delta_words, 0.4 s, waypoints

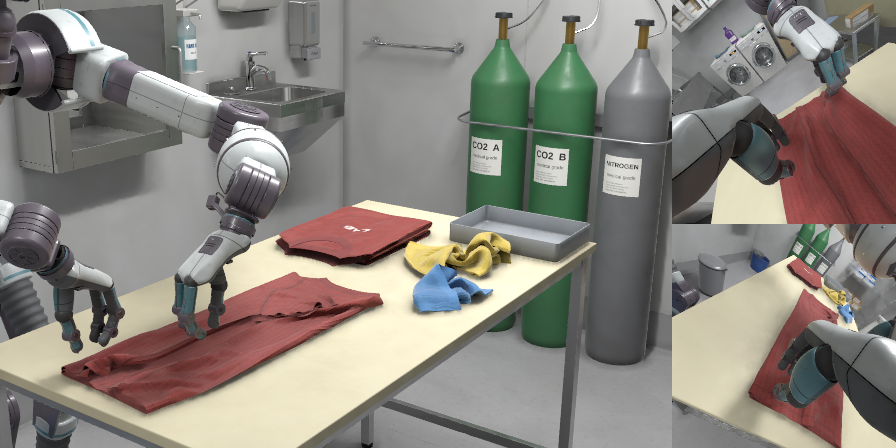R -443 692 1572, -1 100 -1, 59 2 81, 26, tips 22 35 153, 30 81 154, 6 81 154. L -235 666 1577, 0 100 1, 59 -1 81, 27, tips 21 -34 153, 30 -82 154, 6 -82 154. Base. Camera 764, 0 29 96, 100 0 0

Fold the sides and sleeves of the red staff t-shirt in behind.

R left 2 down 12 open 1t500500500i500499500m500500500 L left 91 down 36 near 97 tipaway 0 close 1t500500500i500500500m500500500 B500500500
